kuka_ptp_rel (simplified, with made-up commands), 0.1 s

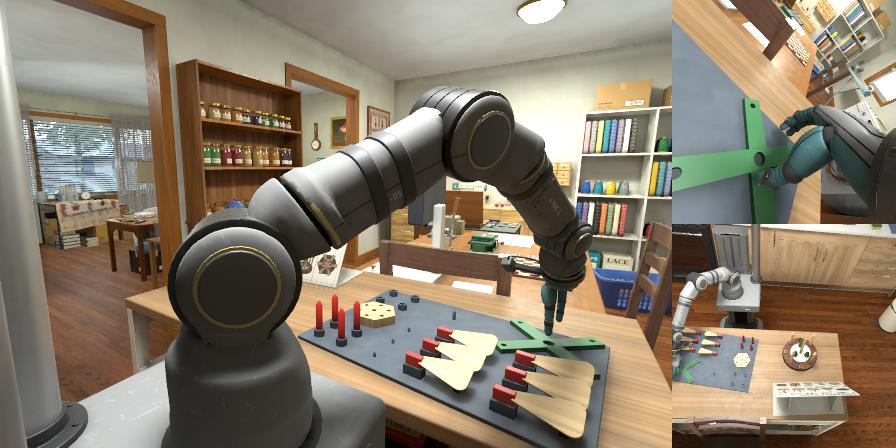R joints 42 54 19 72 3 22 -30, 601 -256 898, 0 1 -100, 99 -14 0, 65, tips 12 0 104, 20 78 105, 6 78 105. Torso joints 579. Base. Camera -148 -237 1190, 84 53 -16, 53 -85 0

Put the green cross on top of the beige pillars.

PTP_REL {A1 0.08, A2 0.04, A3 0.05, A4 0.17, A5 0.01, A6 -0.19, A7 -0.09}
GRIP(65.4)
